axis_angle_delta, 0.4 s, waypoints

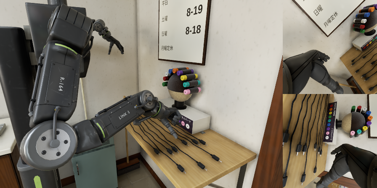R 414 -274 127, 45 -51 -73, 75 66 1, 60, tips 13 -11 103, 13 88 104, 5 36 63, -8 34 55, -18 32 51. L 398 394 401, 0 1 -100, -100 0 0, 81, tips 13 10 103, 18 -89 104, 3 -89 105, -11 -90 102, -24 -88 86. Base. Camera 43 -703 444, 43 86 -29, 89 -45 -2

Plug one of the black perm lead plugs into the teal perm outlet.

right position: 0.7 0.7 -0.1; rotation: -0.70 0.69 -0.18 0.5; thumb: 0.0 0.0 0.0; index: 0.1 0.1 0.0; middle: 0.0 0.0 0.0; ring: 0.0 0.0 0.0; little: 0.1 0.0 0.1
left position: 0.9 0.9 -0.6; rotation: -0.72 0.69 -0.06 0.7
base: 0.0 0.1 0.0
